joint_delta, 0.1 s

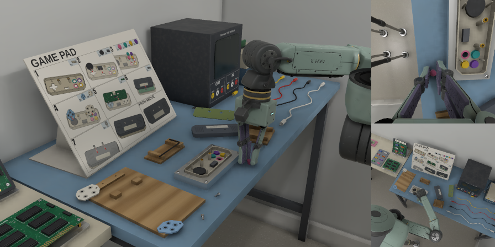R joints 90 94 -75 141 -73 92 -37, 504 -77 25, 0 8 -100, 100 -1 0, 13. Torso joints 570. Base. Camera 152 703 487, 52 -75 -41, -82 -57 0

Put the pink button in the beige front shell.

R499508521494521508500496 B500500500
